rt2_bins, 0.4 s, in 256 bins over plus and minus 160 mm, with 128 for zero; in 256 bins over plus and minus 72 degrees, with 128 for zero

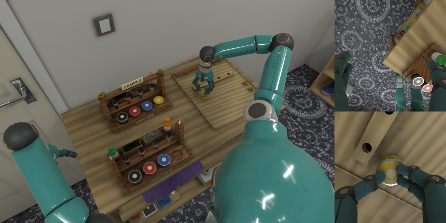R 367 -468 59, -3 -2 -100, -100 1 3, 17, tips 0 -17 143, 12 17 145, -12 18 145. L 644 240 225, 0 -1 -100, 0 -100 1, 126, tips 0 75 145, 12 -74 147, -12 -74 147. Base. Camera 197 354 924, 26 -56 -79, -91 -41 -1

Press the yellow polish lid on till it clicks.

0 128 128 146 128 128 128 178 128 125 129 128 128 128 128 129 128 128 128 128 128 128 128 0 128 128 128 128 128 128 128 128 128 128 128 128
